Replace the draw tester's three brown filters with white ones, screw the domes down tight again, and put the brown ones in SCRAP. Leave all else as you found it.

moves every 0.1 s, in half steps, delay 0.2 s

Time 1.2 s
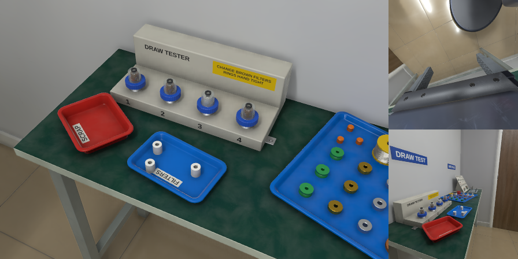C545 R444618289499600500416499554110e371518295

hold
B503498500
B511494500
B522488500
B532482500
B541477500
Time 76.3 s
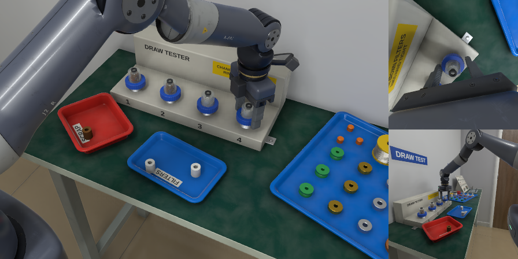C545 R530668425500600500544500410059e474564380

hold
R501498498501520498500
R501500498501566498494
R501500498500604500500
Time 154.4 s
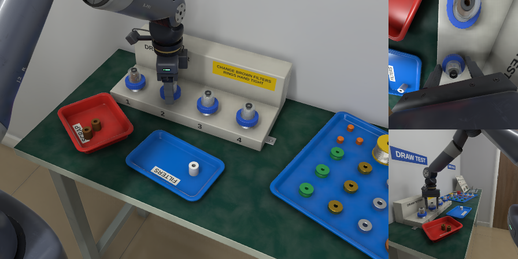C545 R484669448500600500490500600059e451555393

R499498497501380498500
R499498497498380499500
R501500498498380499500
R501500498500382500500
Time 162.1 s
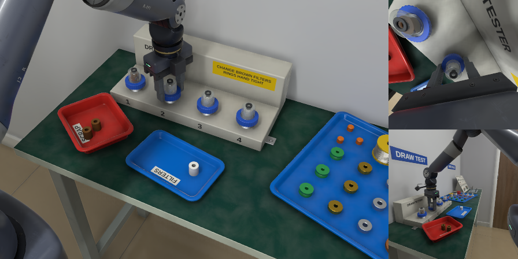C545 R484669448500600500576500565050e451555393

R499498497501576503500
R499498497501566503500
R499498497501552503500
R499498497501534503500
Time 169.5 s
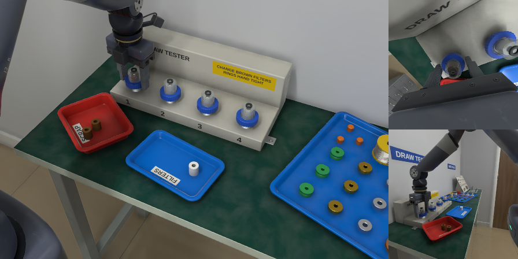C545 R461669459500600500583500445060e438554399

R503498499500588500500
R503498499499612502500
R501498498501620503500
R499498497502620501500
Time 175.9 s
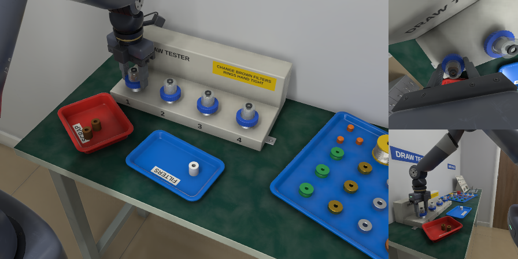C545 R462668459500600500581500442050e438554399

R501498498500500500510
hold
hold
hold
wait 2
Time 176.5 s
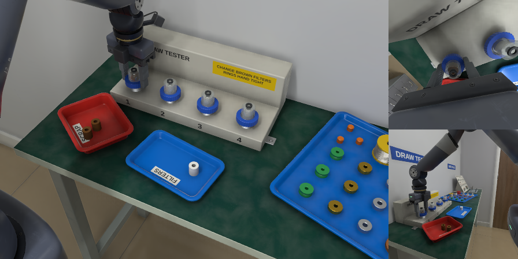C545 R462668459500600500583500444049e438554399

R499498497502504501500
R499498497502540501500
R501498498500588500500
R501498498500612500500
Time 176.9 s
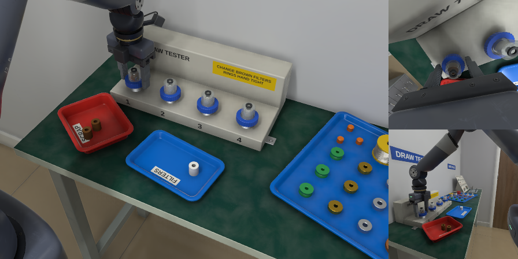C545 R462668459500600500582500443059e438554399

R499498497502618501500
R499498497501620503500
R499498497499620502500
R501500498500620500500
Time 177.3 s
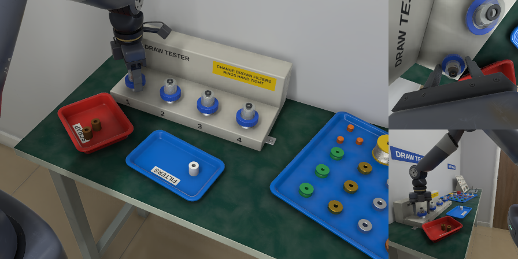C545 R462668459500600500521500402059e438554399

R501498498500620500500
R500498496501618503500
R501498498502618501500
R501498498500620500500
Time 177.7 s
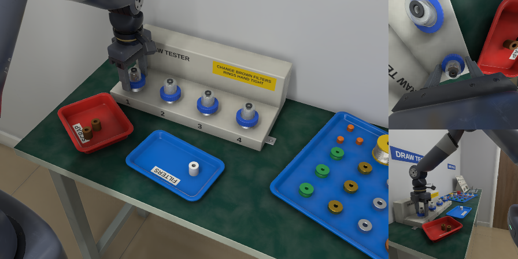C545 R462668459500600500436500423059e438554399

R499498497499620502500
R499498497502618501500
R501498498502618501500
R501498498502620501500
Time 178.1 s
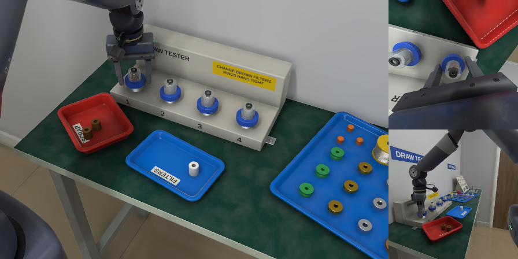C545 R462668459500600499400500502059e438554399

R501498498499620502500
R499498497499620502500
R499498497502620501500
R499498497502620501500
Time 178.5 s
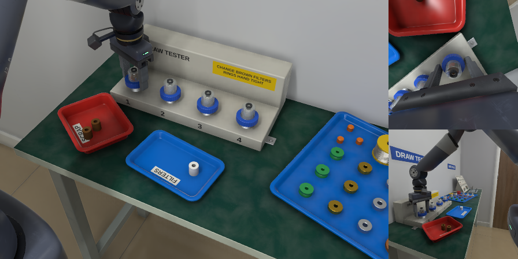C545 R462668459500600500439500579059e438554399

R501498498502620501500
R501498498500620500500
R499498497499618502500
R499498497501620503500
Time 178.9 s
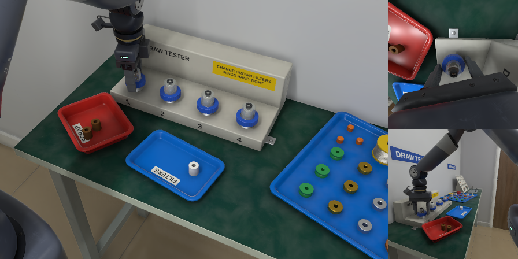C545 R462668459500600500525500597059e438554399

R501498498502620501500
R501498498500618500500
R501498498500616500500
R501498498500580500500
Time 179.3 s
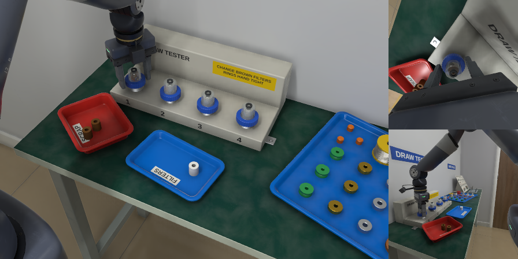C545 R462668459499600500586500551059e438554399

R499498497500532500500
hold
hold
R501498498502498501486
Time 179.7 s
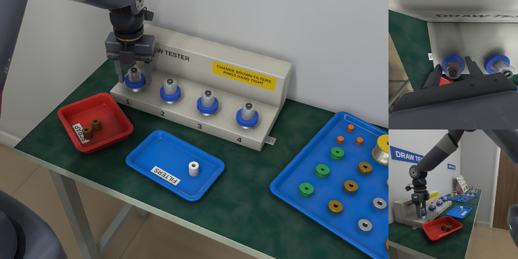C545 R462668459500600500599500485059e438554399

hold
R501498498500500500500
hold
R499498497500496500500
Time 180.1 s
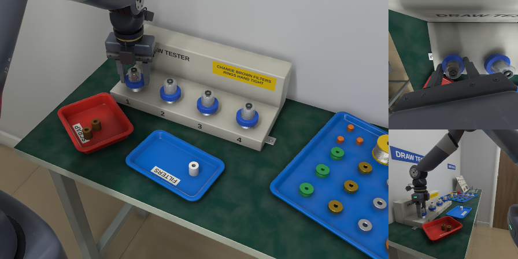C545 R462668459500600500599500485050e438554399

R499498497500460500495
R499498497501412498500
R499498497501386498500
R499498497501382498500
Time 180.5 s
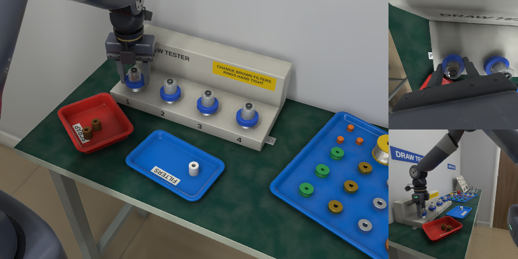C545 R462668459500600500600500497049e438554399

R501498498501382498500
R501498498501380498500
R501498498501378498500
R499498497501380498500
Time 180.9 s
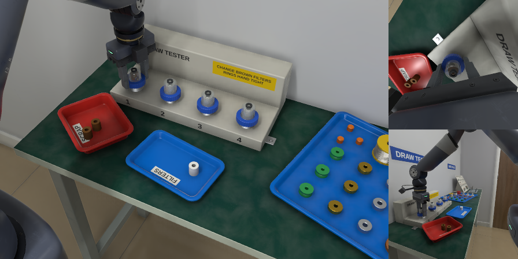C545 R462668459499600500568501574049e439554399

R499498497501382498500
R499498497501380498500
R499498497501378498500
R499498497501380498500
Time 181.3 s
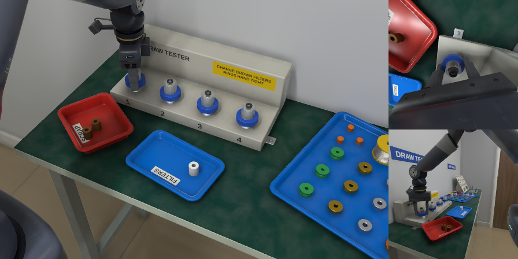C545 R462668459499600499484501599049e439554399

R501498498501380498500
R501498498501380498500
R499498497501380498500
R499498497501382498500
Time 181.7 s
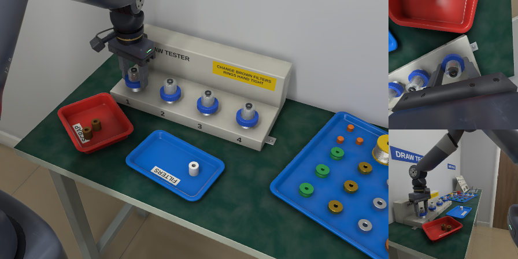C545 R462668459500600499418500558049e438554399

R499498497501380498500
R499498497501380498500
R501498498503380499500
R501498498503380499500
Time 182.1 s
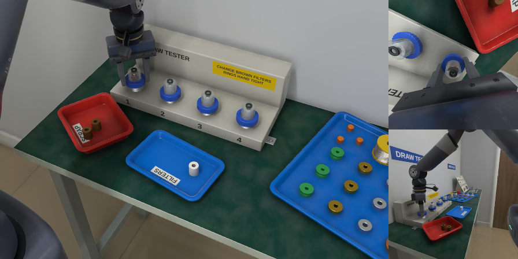C545 R462668459500600499408499462049e438554399

R501498498503380499500
R499498497501380498500
R499498497503380499500
R499498497503380499500
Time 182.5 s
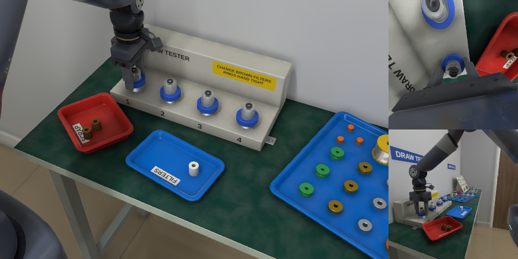C545 R462668459500600499472499404049e438554399

R499498497503380499500
R499498497503382499500
R499498497500422500500
R499498497500468500500
